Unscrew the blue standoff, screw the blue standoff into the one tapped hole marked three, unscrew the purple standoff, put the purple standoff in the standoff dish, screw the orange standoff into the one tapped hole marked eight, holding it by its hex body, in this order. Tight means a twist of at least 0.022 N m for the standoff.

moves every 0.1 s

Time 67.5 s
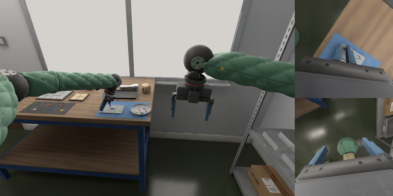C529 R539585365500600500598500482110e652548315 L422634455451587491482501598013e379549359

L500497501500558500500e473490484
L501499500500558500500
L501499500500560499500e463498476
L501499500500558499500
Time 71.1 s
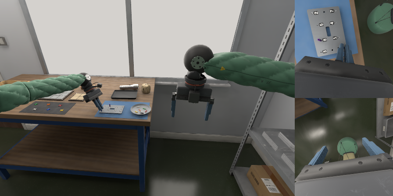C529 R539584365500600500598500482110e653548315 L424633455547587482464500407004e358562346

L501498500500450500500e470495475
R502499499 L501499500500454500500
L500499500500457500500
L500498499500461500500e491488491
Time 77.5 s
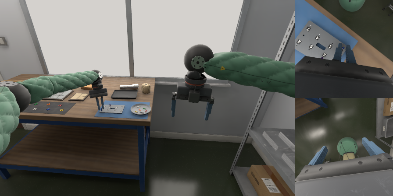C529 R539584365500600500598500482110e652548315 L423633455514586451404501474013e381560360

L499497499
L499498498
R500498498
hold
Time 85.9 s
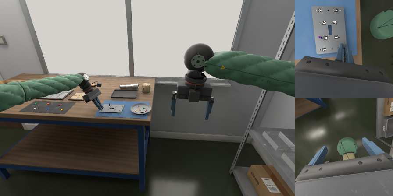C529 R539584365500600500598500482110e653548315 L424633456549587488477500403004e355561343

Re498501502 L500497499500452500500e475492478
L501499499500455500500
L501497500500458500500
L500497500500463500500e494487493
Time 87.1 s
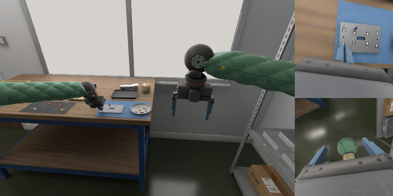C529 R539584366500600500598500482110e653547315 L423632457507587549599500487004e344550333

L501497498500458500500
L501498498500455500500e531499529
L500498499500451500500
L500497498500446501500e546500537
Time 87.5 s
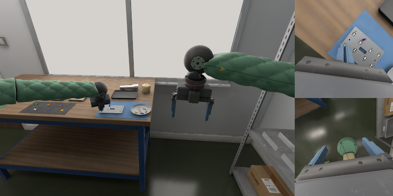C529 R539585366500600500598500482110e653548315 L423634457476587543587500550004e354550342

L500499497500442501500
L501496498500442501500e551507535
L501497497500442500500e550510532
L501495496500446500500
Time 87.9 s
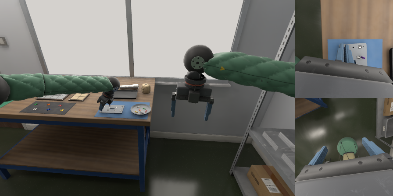C529 R539585365500600500598500482110e652547315 L422633456451587510520500598004e371551355

L501495496500464500500
R500498499 L501493498500486500500
L501494498
hold
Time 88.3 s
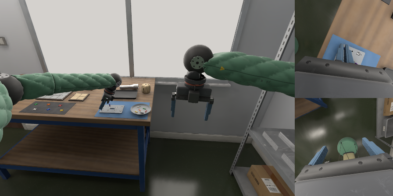C529 R539585365500600500598500481110e652547315 L422631455451587494487500599004e377553358

hold
R501499499
hold
hold
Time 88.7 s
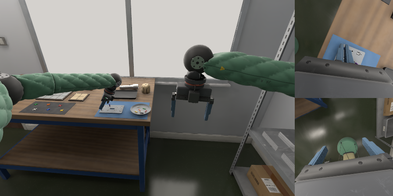C529 R539585366500600500598500482110e652547315 L422631456451587494488500599004e376553358

hold
L500497498
hold
hold
hold
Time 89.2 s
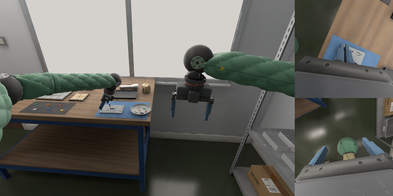C529 R539585365500600500598500482110e652547315 L422631455451587494488500599004e376553358

L502496509e520501510
L502494521
L503494532
L503496535
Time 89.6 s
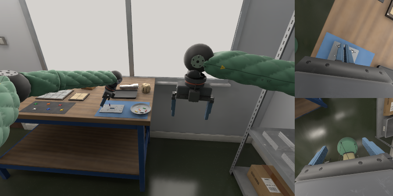C529 R539584366500600500598500482110e652547315 L422629464451587493487501599004e384552362

L503500530
L502501521
L501499509
L501498502
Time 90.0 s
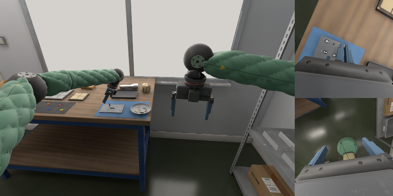C529 R538584365500600500598500482110e652547314 L423630474451587493488500599004e393555365

hold
hold
hold
hold
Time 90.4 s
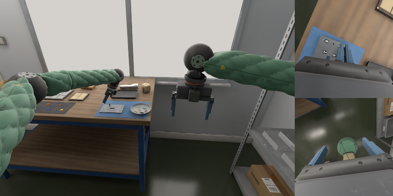C529 R539584365500600500598500481110e652547315 L423630474451587494488500599004e393555366

L501498499
hold
L501498498
hold
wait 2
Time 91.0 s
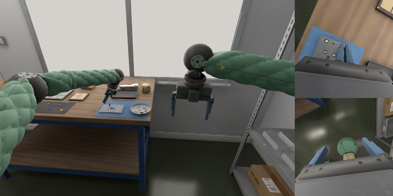C529 R538584365500600500598500482110e652547315 L423630474451587494488500599004e393555366

L501500499
L500502499
L500502499
L501501499
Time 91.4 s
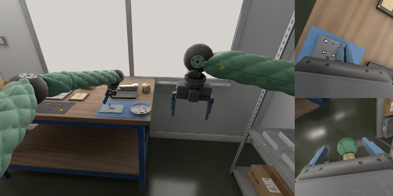C529 R538584365500600500598500482110e652547315 L423632474451587494488500599004e393556366

L501501499
hold
L500499498
hold
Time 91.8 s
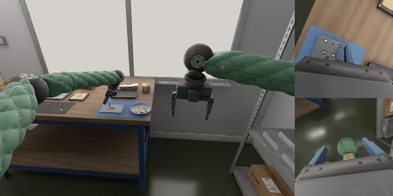C529 R538584365500600500598500482110e652547315 L423633474451587494488500599004e393556366

hold
hold
L500499500500524500500e493495497
L500499500500548500500
L499499499500557500500
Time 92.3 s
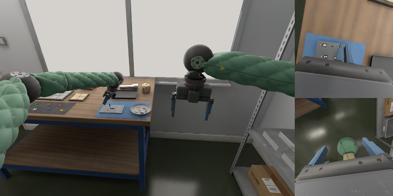C529 R538585365500600500598500482110e652547314 L423634474451587510521500598004e385553362

R500499498 L500498500500558500500e459496479
L502498500500558500500
L502498500500558500500e462502477
L502498500500553500500e470503481
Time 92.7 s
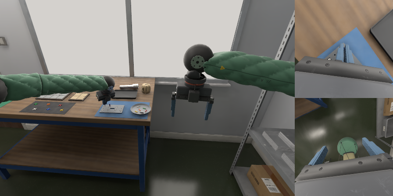C529 R539584365500600500598500482110e652547315 L424633475471587540581500558004e365550351

L501498499500547500500e479503486
L502498499500542500500
R502499499 L501498499500538500500
L501498499500535500500e494512496
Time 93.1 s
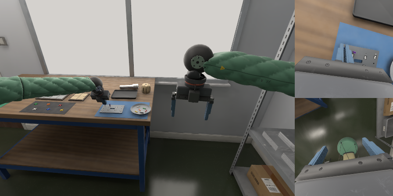C529 R539584366500600500598500482110e653547315 L424633475503587550600500494004e355552344

L500498499501533500500
L501498499501534500500
L501498499500534500500
L501498499500534500500
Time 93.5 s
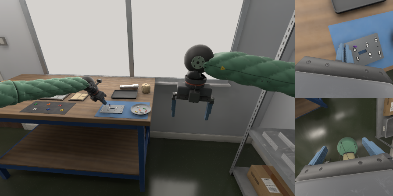C529 R539584366500600500598500482110e653547315 L425633475529587540581500442004e352558342

L501499499500535500500
L501498498500537500500
L501498498501538500500
L502498499501541500500e535531525
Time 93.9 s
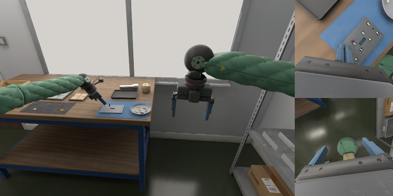C529 R539584366500600500598500482110e653547315 L425633475546587520540500408004e356566345

L502498498500545500500e547537530
L501499497500549500500
L501499497500549500500
L501498497500547500500
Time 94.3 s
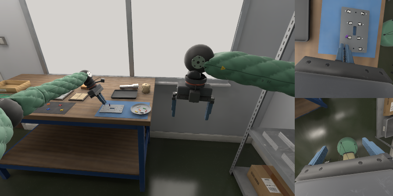C529 R539584366500600500598500482110e653547314 L425633474549586491482500402004e374575356

L501498496500533500500
R500498498 L501498497500514500500
L499498497500503501500
L501498497
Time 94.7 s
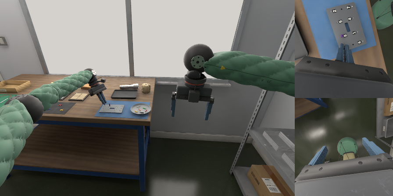C529 R539584365500600500598500481110e652547314 L424633474543586473446500416004e385574362

hold
L501498498
L501498498500500500510
L501498498500500500509
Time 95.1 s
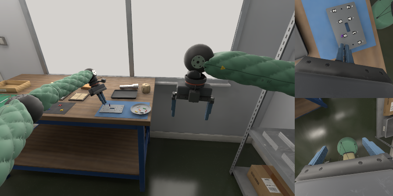C529 R539584365500600500598500482110e653547315 L425633474542587473446500416004e386574362

hold
hold
L501497498500498500500
L501497499500483500500e494500496
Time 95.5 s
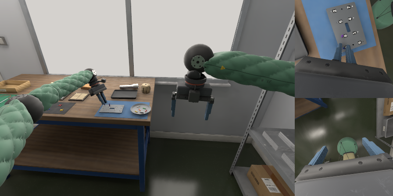C529 R539584365500600500598500482110e653547314 L425633474542586473447500415013e385574362

L500498499501464500500
L498498499501454500500e455501476
L500498499500450500500
R502499499 L502496500500451499500e467489480
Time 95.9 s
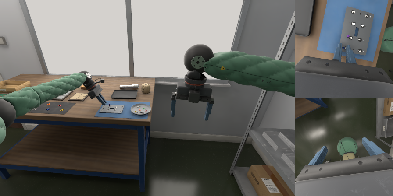C529 R539584365500600500598500481110e653547315 L425633474549587502504500400013e365573350

L502497501501455499500e475477484
L501497501501459500500e485475490
L500498500500461500500
L499497499500463500500e496484497
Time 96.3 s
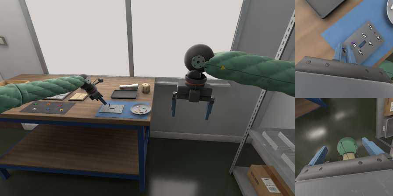C529 R539584366500600500598500482110e653547315 L425633475539587531562500421013e353562343

L499499498500465500500
L500497499501465500500
L500498499501466500500e511487509
L501498499500466500500e517482513
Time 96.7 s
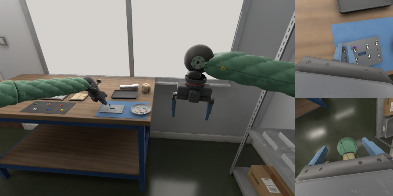C529 R539584366500600500598500482110e653547315 L425633475522586545590500456013e353555342

L500497499500465500500
L500497499500463500500e524490518
L499499498500460500500
R500498499 L500497499500457500500e535496525
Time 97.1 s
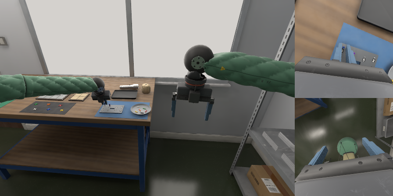C529 R539585366500600500598500482110e653547315 L424633475493587550599500514013e359549347

L500498498500451500500
L500497498500446501500e552501533
L500498497500443501500
L501497497500442500500e562513535
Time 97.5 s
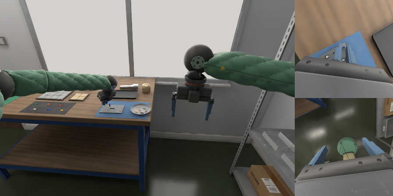C529 R539584366500600500598500482110e653547315 L423633475460586531561500579013e376548357

L500499496499444500500
L501498497500442500500e564523528
L501499496500443500500
L503497496500448500487e562528522
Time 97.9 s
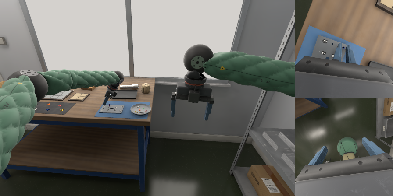C529 R539584365500600500598500481110e652547315 L423633474451587491481500598013e396554367

L502498496499467501500
L501497497500488501500
hold
L500498498501505500500
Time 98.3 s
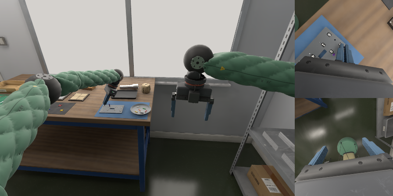C529 R538585365500600500598500482110e652547314 L423634473456586476453500588004e403557369

L500498500500524500500
L500498500500544500500e478490493
L500498500500554500500
L500498499499557499500e462490485
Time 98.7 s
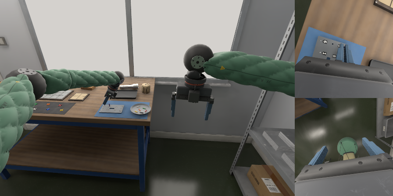C529 R538584365500600500598500482110e652547315 L423633474450586504507500600004e390550364

L500498500499556499500
L501499500500557500500e459496479
L501499500500556500500
L501499499499556500500e463506478
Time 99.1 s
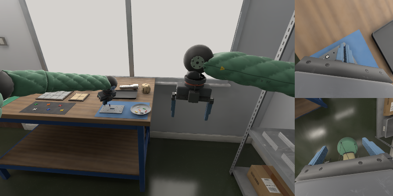C529 R539584365500600500598500482110e652547315 L424634475468586539578500562004e370547354

L501498499500550499500e472502482
L501499499500546500500
L501499500500541500500e486509491
L501499500500537500500
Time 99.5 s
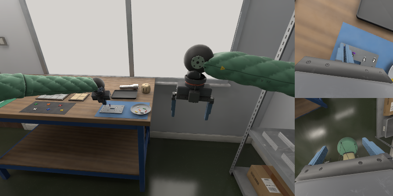C529 R539584366500600500598500482110e653547315 L424634475501587550600500498004e357548345

L501499499500535500500
L500499499500533500500
L500499499500533500500
L501499499500533500500
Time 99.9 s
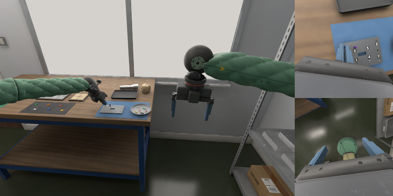C529 R539585366500600500598500482110e653548315 L425634475525587544587500450004e353554342

Re497503503 L501499499500534500500e507538507
L501499499500535500500e512547509
L500499498500538500500e520551514
L500499498500539500500
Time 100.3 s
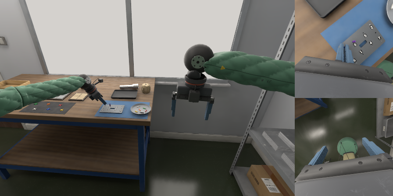C529 R539584366500600500598500482110e653547315 L425633475543587525550500414004e355569343

L501499498500542500500
L501499498500544500500
L502499498500547500500
L502499498501548500500
